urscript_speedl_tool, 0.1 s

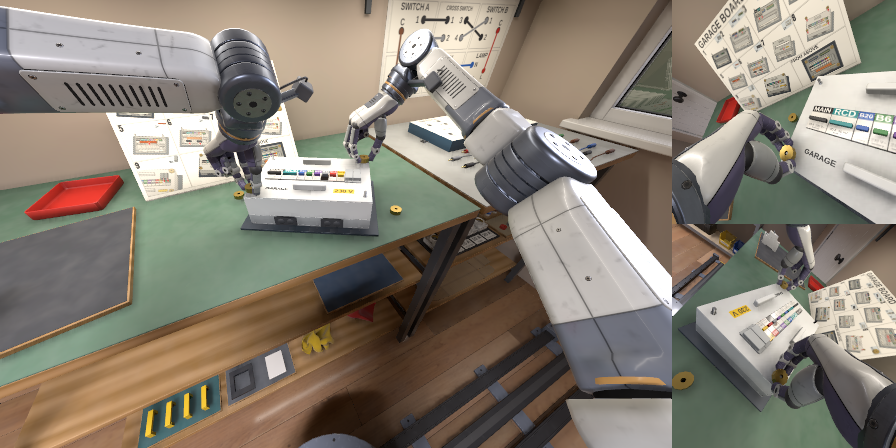R 70 240 530, -2 100 0, -98 -2 -18, 18, tips 16 30 124, 24 63 125, 6 62 125, -10 42 56, -22 42 51. L -172 240 394, 0 100 0, 73 0 -68, 18, tips 14 -30 125, 24 -62 126, 6 -62 125, -10 -43 56, -22 -42 51. Base. Head -2 41. Camera 336, 0 66 75, 100 0 0

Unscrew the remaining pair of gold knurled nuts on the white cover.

speedl(in_tool([0.004, -0.004, -0.004, 0.00, 0.01, 0.07]), a=5) # right
rq_move(247) # right
set_thumb([0.005, -0.036, 0.010]) # right
set_index([0.007, 0.010, 0.003]) # right
set_middle([0.000, 0.016, 0.008]) # right
set_ring([0.000, 0.000, 0.000]) # right
set_little([0.000, 0.000, 0.000]) # right
speedl(in_tool([0.000, 0.000, 0.000, -0.02, -0.03, 0.09]), a=5) # left
rq_move(248) # left
set_thumb([-0.006, 0.035, 0.015]) # left
set_index([0.008, -0.008, 0.011]) # left
set_middle([-0.001, -0.013, 0.016]) # left
set_ring([0.000, 0.000, 0.000]) # left
set_little([0.000, 0.000, 0.000]) # left
set_base([0.000, 0.000, 0.00])
set_head([0.00, 0.00])
